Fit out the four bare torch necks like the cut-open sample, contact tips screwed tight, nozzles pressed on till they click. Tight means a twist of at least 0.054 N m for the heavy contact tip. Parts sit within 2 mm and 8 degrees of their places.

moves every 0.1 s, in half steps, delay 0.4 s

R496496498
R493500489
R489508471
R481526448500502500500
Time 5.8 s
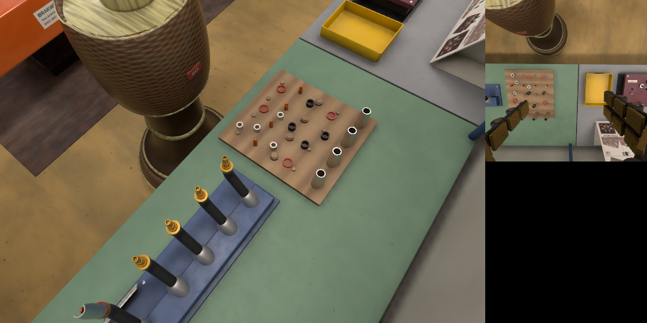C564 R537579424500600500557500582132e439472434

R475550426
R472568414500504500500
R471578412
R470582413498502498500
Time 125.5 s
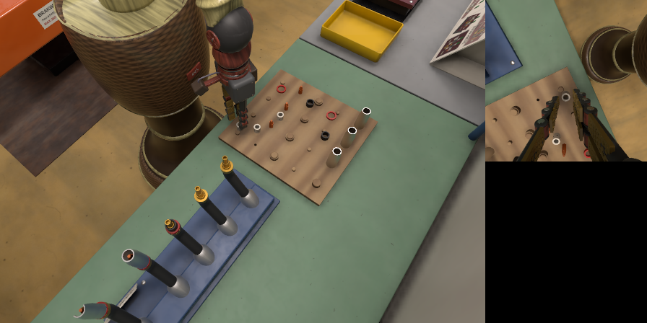C564 R489664363500600500452500588027e458500395

R500518498
R498508500
hold
hold
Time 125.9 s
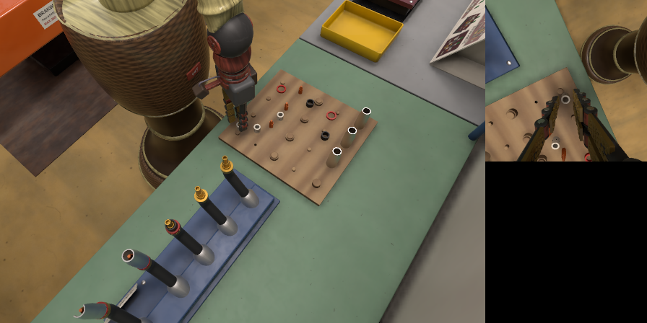C564 R489668363500600500452500588027e460502393

R498496500500500500486
hold
hold
hold
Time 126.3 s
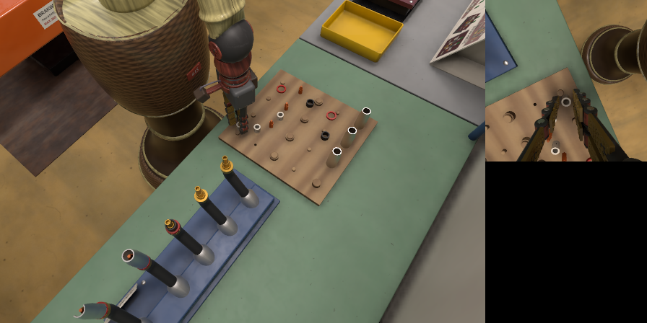C564 R489670363500600500452500588027e461504392

hold
hold
hold
hold
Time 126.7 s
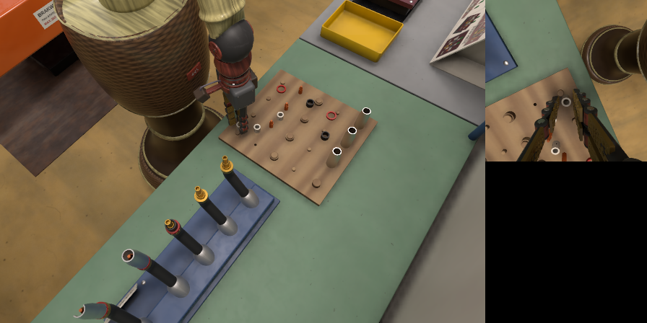C564 R489670363500600500452500588026e461504392

hold
R498498502500500500494
hold
hold
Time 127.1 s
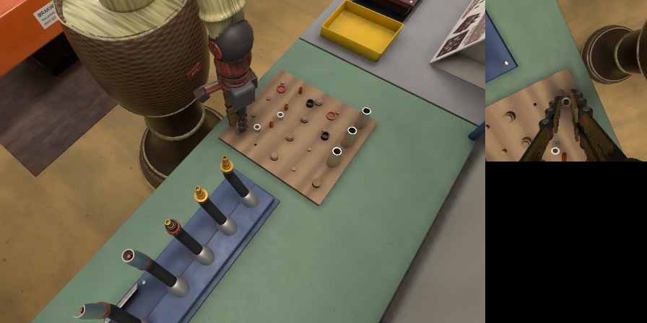C564 R489670363500600500452500588016e461504392

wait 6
R498496502
hold
hold
hold
R498476500
R498452498
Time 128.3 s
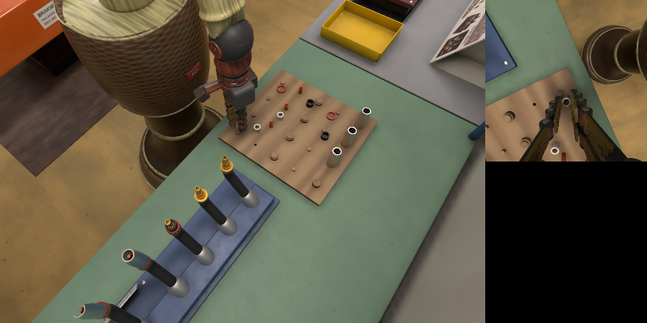C564 R489670363500600500452500588016e461504392

R498420496
R495400490
R487388473
R481390454
R474400434
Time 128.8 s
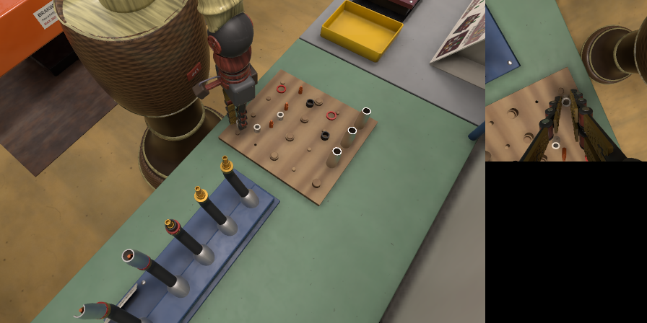C564 R489665363500600500452500588016e459501394

R468412419500498502500
R463426407
R460436399
R458448394
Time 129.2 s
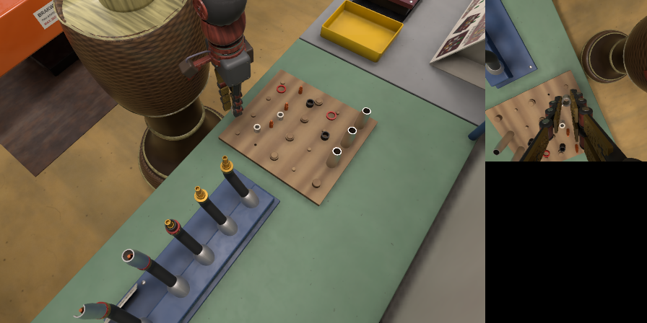C564 R486641356501600500452500588016e445487404

R455458390
R455468388
R455476386
R453486386
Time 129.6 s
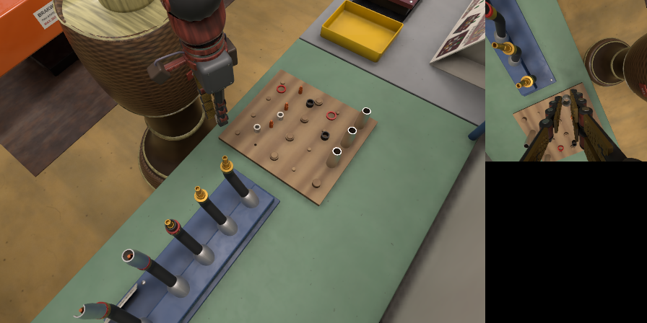C564 R479626336501600501451500587016e439485400

R453492386498498500500
R456502394
R461510403
R471520432
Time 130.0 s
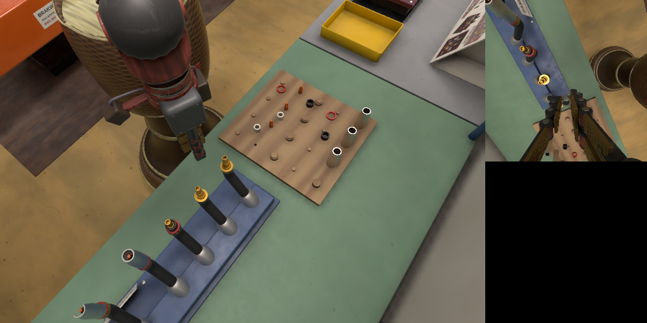C564 R470620312500600501451499587016e438489388

R482520460
R492512485
hold
hold
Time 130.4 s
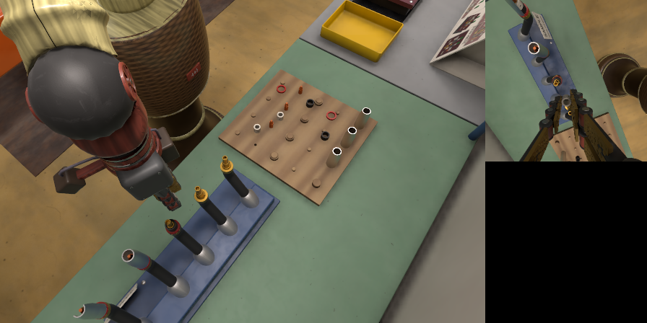C564 R462621292501600501450499587016e437494376

hold
hold
hold
hold
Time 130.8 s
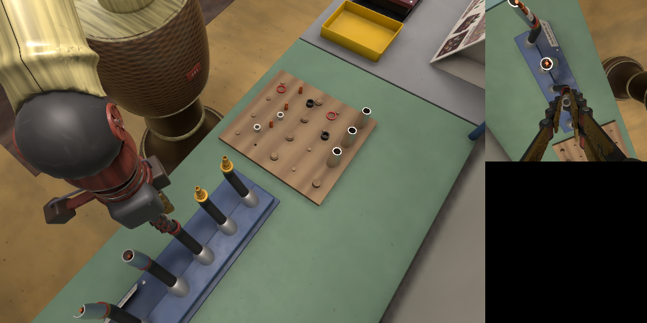C564 R460624286500600500450500587016e436497372

R500496504
hold
hold
hold
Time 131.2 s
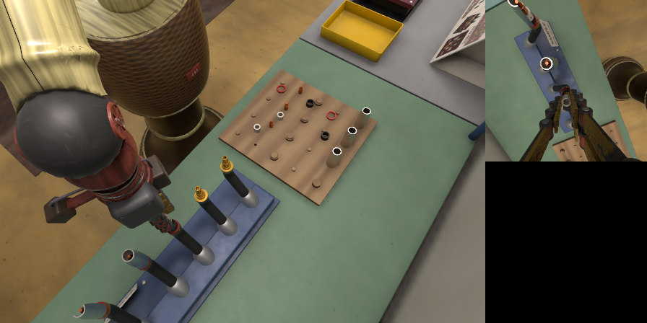C564 R460624286500600500450500587016e436498372

hold
R500500504
R500504504
R498506504
R498506504
R498508504
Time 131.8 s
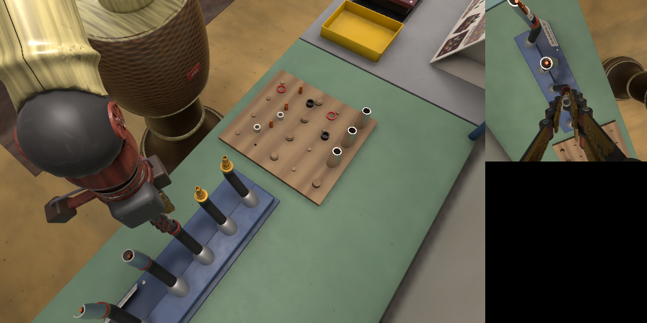C564 R460624286500600500450500587016e436498372

R500508504
R500508504
R500508504
R500508504
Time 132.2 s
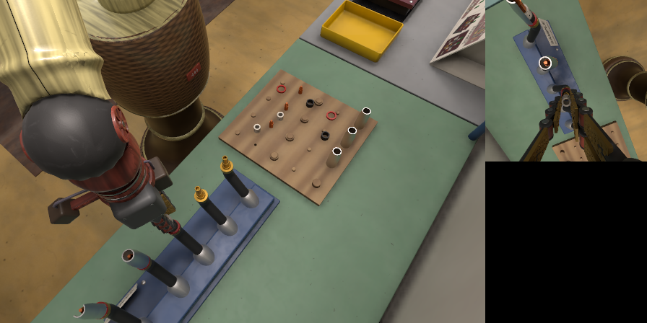C564 R460626287500600500450500587016e437498371

R500508504
R500508504
R500506504
hold
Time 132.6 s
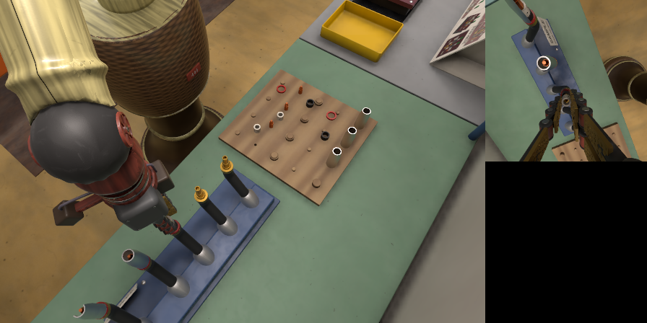C564 R460629287500600500450500587016e437499370

R500496504
hold
hold
hold
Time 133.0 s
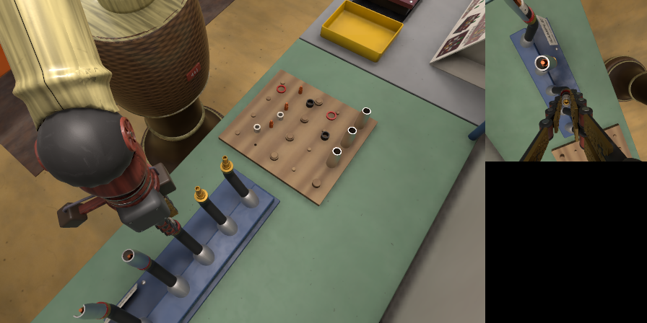C564 R460630287500600500450500587016e437500369

hold
hold
R500496504500500500514
R500496504500500500511
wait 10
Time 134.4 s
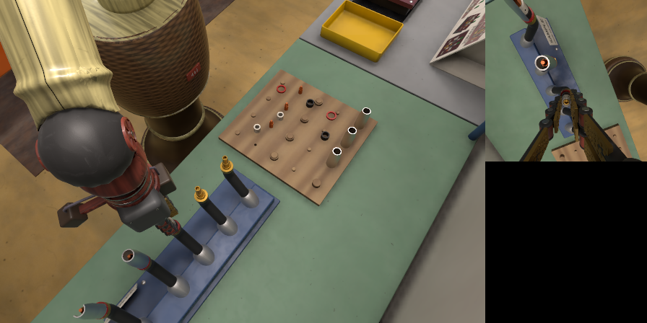C564 R460630287500600500450500587017e437500370

hold
hold
hold
hold
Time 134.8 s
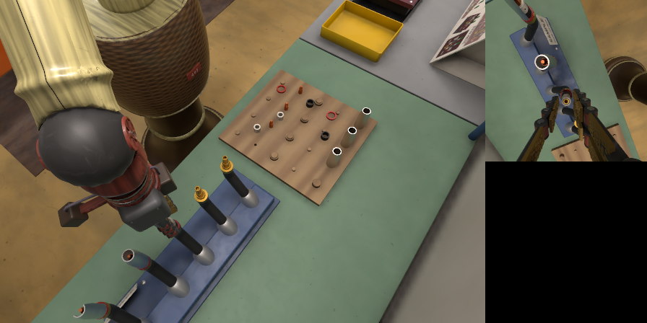C564 R460630287500600500450500587027e437500369

R498496504
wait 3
R501474506500496500493
R507454513500494500500
R528452543498492500500
R550466580500490500500
R564480602500490500500
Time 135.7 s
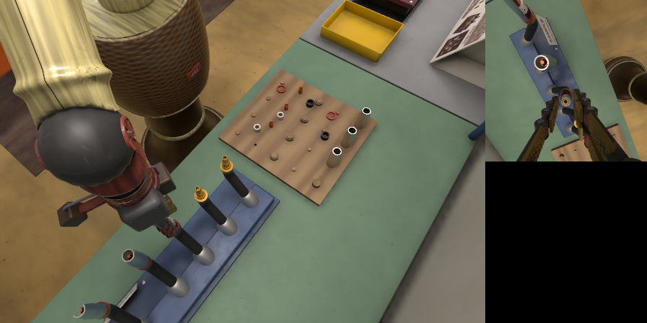C564 R460630287500600500450500587027e437500370

R570490606500490500500
R571502608502488500500
R570508606502488500500
R569512608502488500500
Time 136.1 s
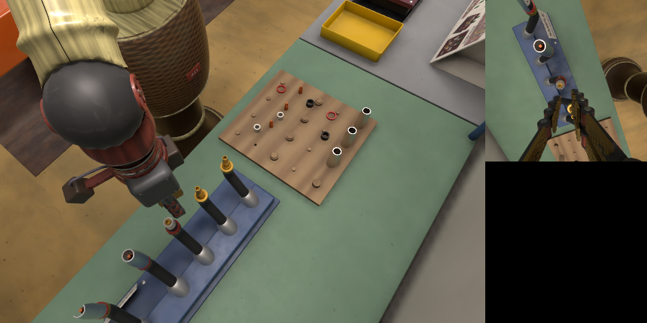C564 R465623295500600500445500584020e438494378

R568514606502488500500
R569520608502488498500
R568526606502488498500
R568530604502486498500
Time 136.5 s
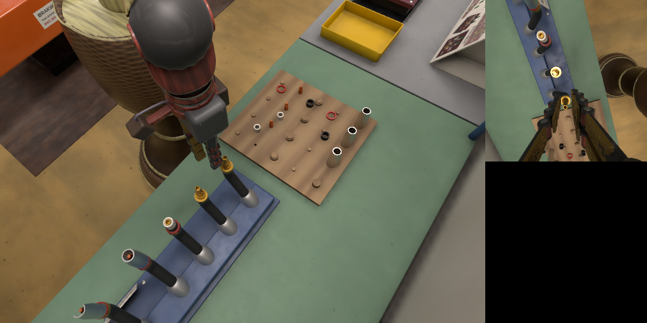C564 R482623320499600499438500578020e444488394

R566536602502488500500
R564544600502488498500
R564550598502488498500
R559562593502490498500
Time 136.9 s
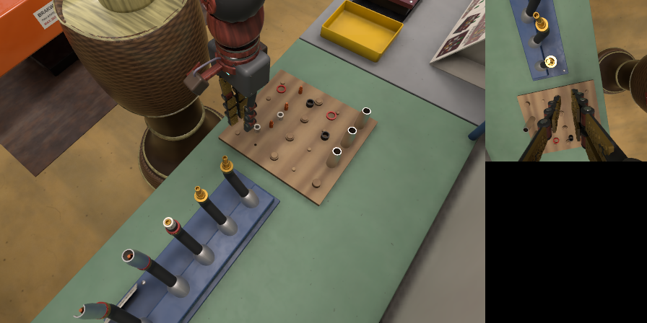C564 R495628340499600499432500573020e448487400

R554572585502490498500
R545584570502492498500
R533588551502492498500
R517574531
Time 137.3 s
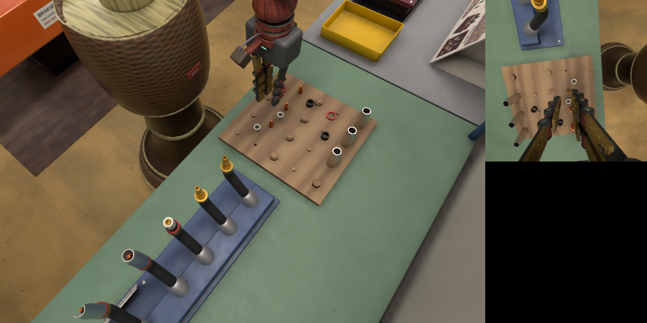C564 R511638363499600499425500566020e459491406

R505552512
R498526502
hold
hold
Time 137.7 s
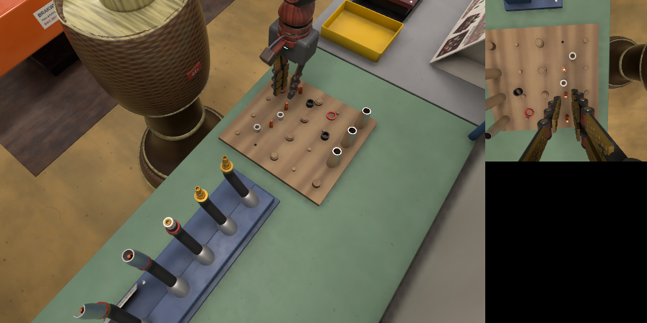C564 R520654376498600499422499562020e470498406

hold
hold
hold
R498498498
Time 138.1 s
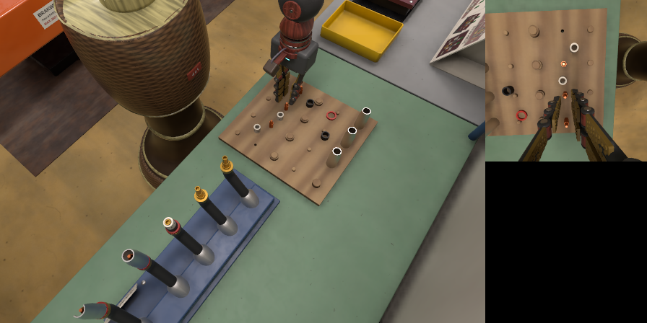C564 R521661378499600500421500561020e474502405

R498498496
hold
hold
hold
R498518498
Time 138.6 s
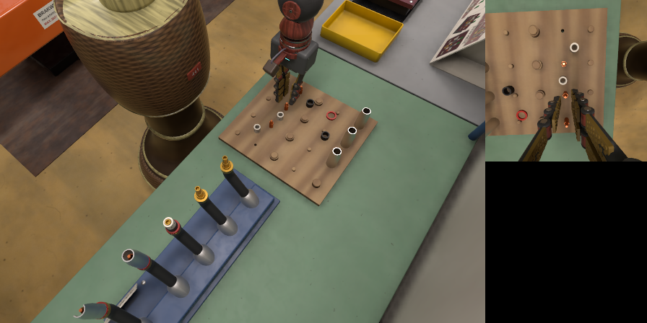C564 R521662377500600500421500561020e474502404

R498538498
R498544500
R498532500
R498516500
hold
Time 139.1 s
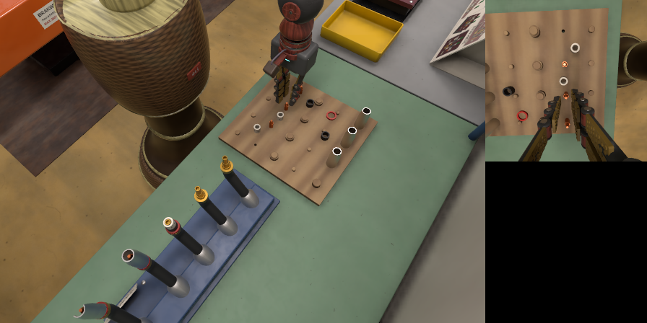C564 R521663377500600500421500561020e475503404

R496496500
R496496500500500500480
hold
hold
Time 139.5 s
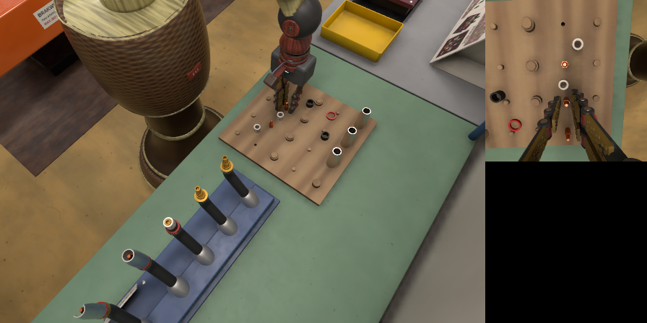C564 R521671377499600500421499561020e479508401

hold
hold
hold
hold
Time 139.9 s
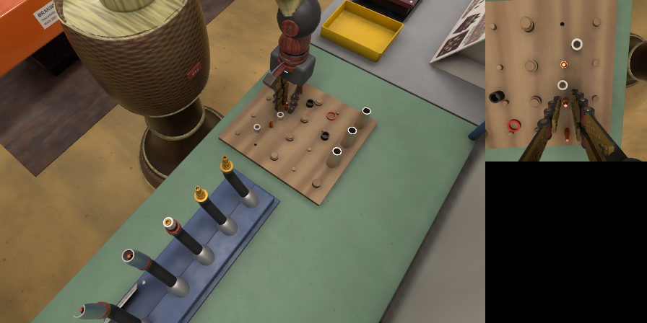C564 R521671377499600500421500561017e479508401

hold
hold
hold
R496472500
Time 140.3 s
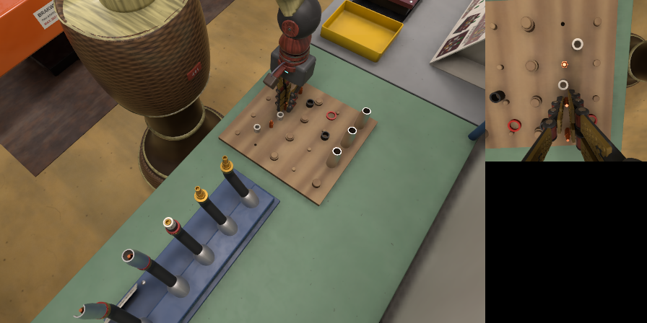C564 R521671377499600500421500561008e479508401

R496444498
R491410493500504500500
R486390481500508500500
R472386457502510500500
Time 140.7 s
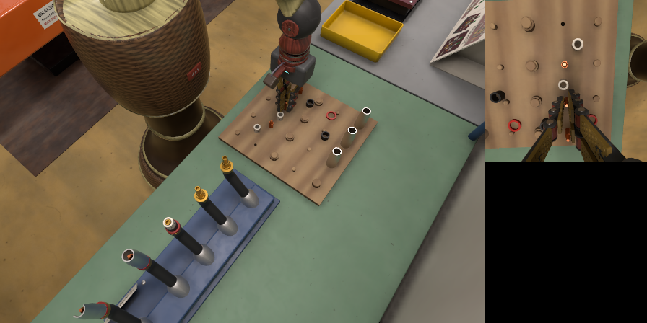C564 R521671377500600500421500561007e478507402

R457394434502510502500
R446410417500512502500
R439422407500512502500
R432436402500514502500
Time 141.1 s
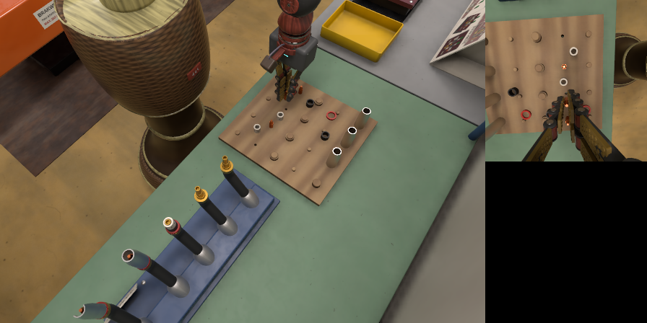C564 R519651375500600499423501564006e465495406

R430442396498514502500
R426454395498514502500
R425458393498514502500
R425466391498514502500
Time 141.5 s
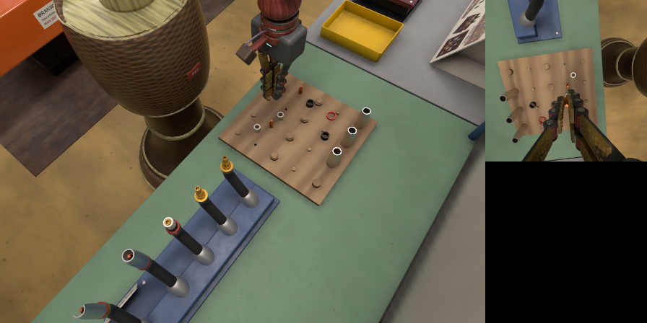C564 R508633357501600501429500570006e452487405

R425470389498514502500
R425476389498514502500
R423480389498512502500
R423486389498512500500
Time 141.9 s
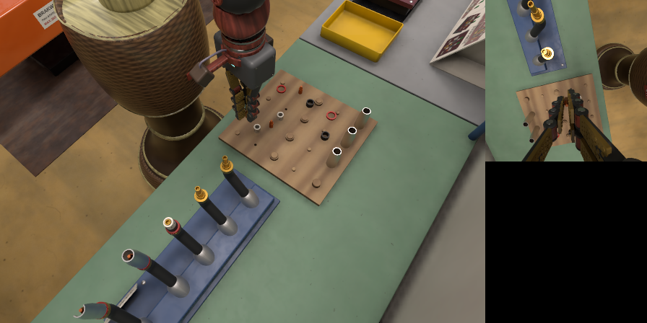C564 R494625338501600501436500577006e446486400

R423492389498512500500
R427500392498510502500
R432508402496508502500
R451518428
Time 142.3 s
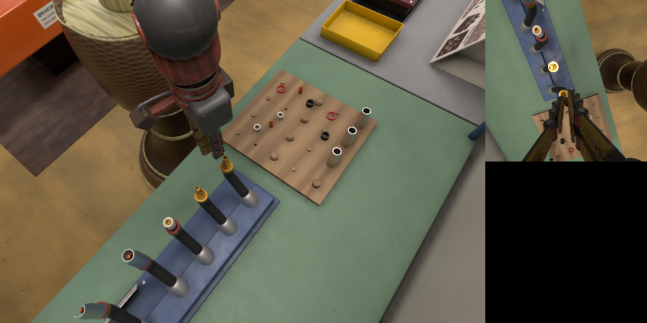C564 R477620312500600501444499583006e440489387

R468520457
R484514483
hold
hold
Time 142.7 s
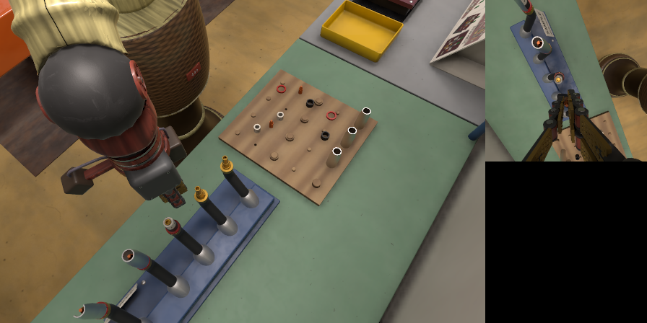C564 R464620292500600501449499586006e437494376

hold
hold
hold
hold
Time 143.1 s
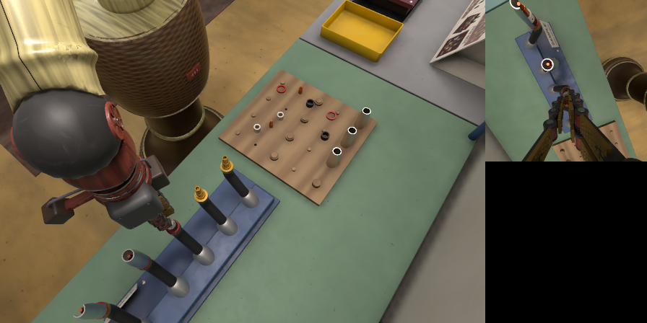C564 R460624286500600500450500587006e436497372

R500496504
hold
hold
R500496504
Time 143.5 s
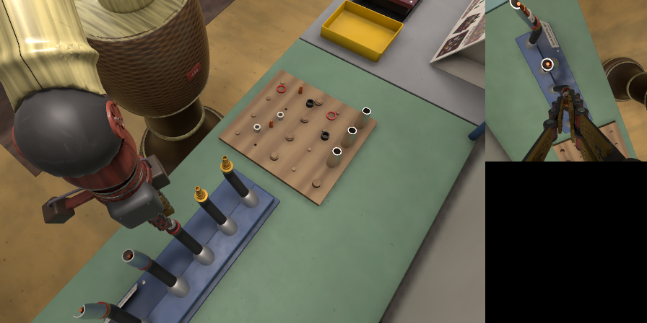C564 R460624286500600500450500587006e436497372

hold
R500498504
R500500504
R501504506
R500506504
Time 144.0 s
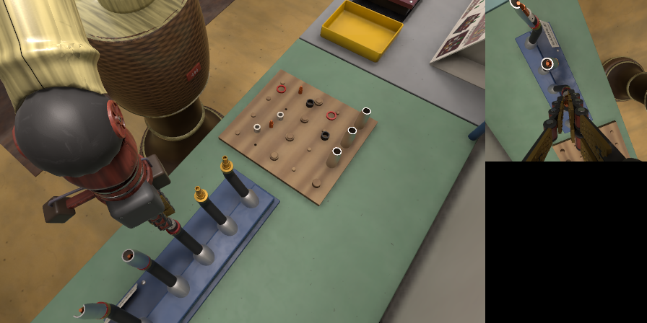C564 R460624286500600500450500587006e436497372

R500506504
R498506502
R498504504
R500496504
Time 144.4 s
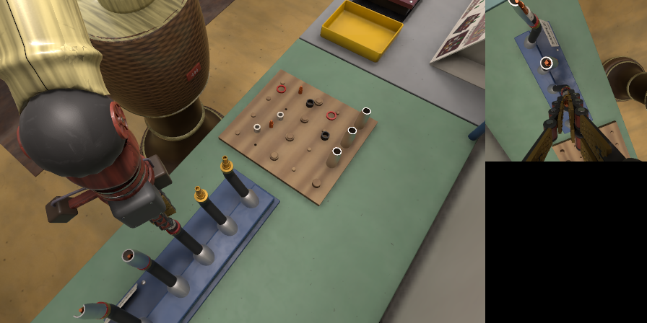C564 R460625287500600500450500587006e437498372

hold
hold
hold
hold
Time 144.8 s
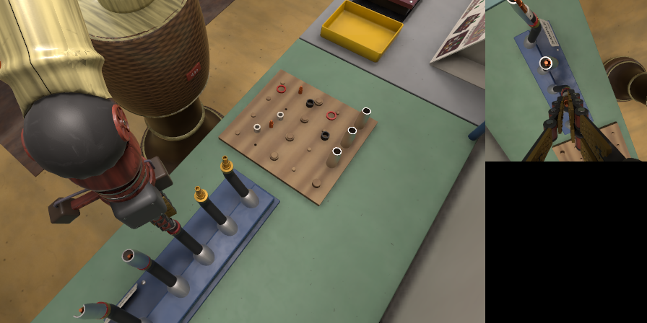C564 R460626286500600499450501587006e437498371

hold
R498496504500546500500
R498496504500592500500
R498496504500610500500
R498496504502610500500
R498496504500610500500
